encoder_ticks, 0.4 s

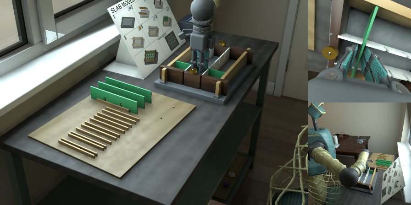R joints 90 58 80 130 83 82 -82, 550 -202 69, 0 0 -100, -43 -90 0, 20. Torso joints 594. Camera 633 1177 754, 5 -85 -52, -100 -6 0
3067,2710,2953,3532,2989,2979,1121,20,594

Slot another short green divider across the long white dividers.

3082,2712,2958,3537,3007,2988,1121,20,594
